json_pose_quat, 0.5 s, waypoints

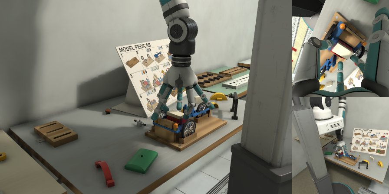R 247 106 89, 1 0 -100, 100 5 1, 65, tips 0 -41 147, 109 -35 133, 24 33 147, -23 32 146, -106 -34 136. Base. Camera -407 510 388, 87 -38 -31, -41 -91 0
{"arm": {"position": [0.247, 0.106, 0.089], "rotation": [0.002, 0.691, 0.723, 0.005], "gripper": 0.065, "thumb": [0.000, -0.041, 0.147], "index": [0.109, -0.035, 0.133], "middle": [0.024, 0.033, 0.147], "ring": [-0.023, 0.032, 0.146], "little": [-0.106, -0.034, 0.136]}, "base": [0.000, 0.000, 0.000]}

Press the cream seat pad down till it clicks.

{"arm": {"position": [0.246, 0.106, 0.103], "thumb": [0.000, -0.041, 0.146], "index": [0.112, -0.036, 0.130], "middle": [0.024, 0.033, 0.146], "ring": [-0.024, 0.033, 0.147], "little": [-0.112, -0.036, 0.129]}}
